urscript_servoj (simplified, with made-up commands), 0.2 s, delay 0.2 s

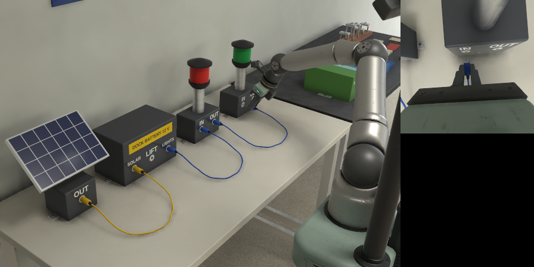R joints 72 56 57 86 -46 38 -8, 603 -370 60, 46 -1 -89, -2 -100 1, 13. Torso joints 458. Camera -276 1196 900, 51 -71 -48, -80 -60 3
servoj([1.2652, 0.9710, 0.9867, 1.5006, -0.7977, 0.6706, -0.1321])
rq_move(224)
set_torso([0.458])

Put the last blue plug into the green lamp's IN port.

servoj([1.2255, 1.0018, 0.9832, 1.4363, -0.7922, 0.6884, -0.1487])
rq_move(255)
